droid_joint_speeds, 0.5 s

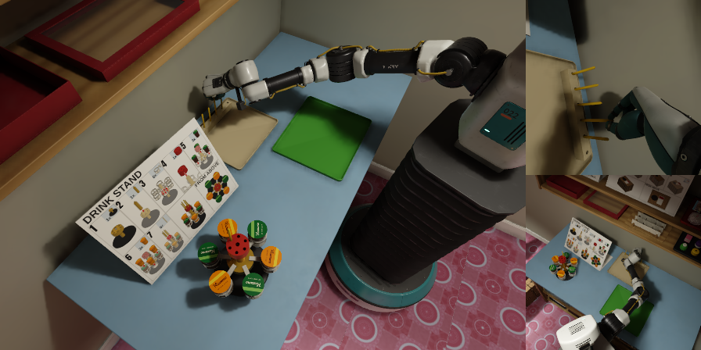R joints 6 63 60 22 -46 22, 347 -820 922, -21 -43 -88, 80 -59 10, 0, tips 15 38 124, 17 55 126, 7 44 67, -10 41 59, -21 41 53. Torso joints 368. Base. Camera 819 -67 1745, -37 -38 -84, -72 69 0

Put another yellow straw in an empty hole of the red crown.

[-0.63, 0.53, 0.52, 0.27, -0.07, 0.59, 0.99, 0.000, 0.000, 0.000, 0.000, 0.000, 0.000, 0.000, 0.000, 0.000, 0.000, 0.000, 0.000, 0.000, 0.000, 0.000, 0.000, 0.000, 0.000, 0.000]
